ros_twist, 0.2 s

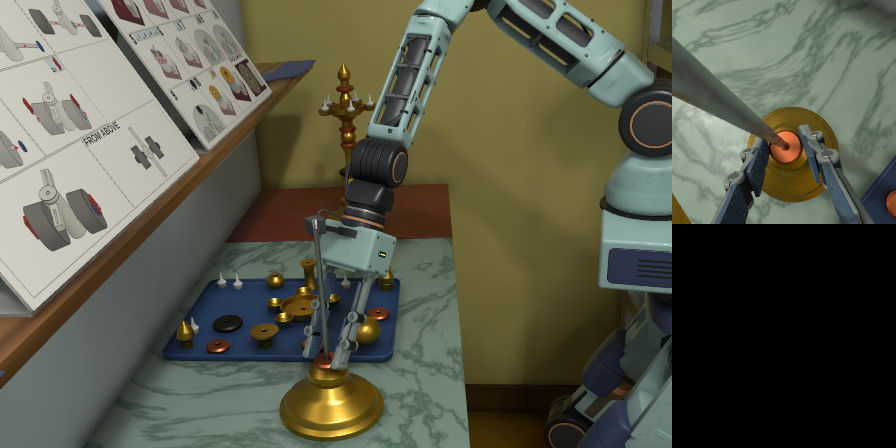R 461 370 101, 18 48 -86, 94 -34 1, 40. Base. Camera 110 1185 630, 34 -87 -36, -94 -34 -7

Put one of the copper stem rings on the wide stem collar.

twist: {linear: {x: -0.001, y: -0.001, z: -0.002}, angular: {x: 0.02, y: 0.01, z: 0.00}}
gripper: {position: 0.054}
cmd_vel: {linear: {x: 0.000, y: 0.000}, angular: {z: 0.00}}
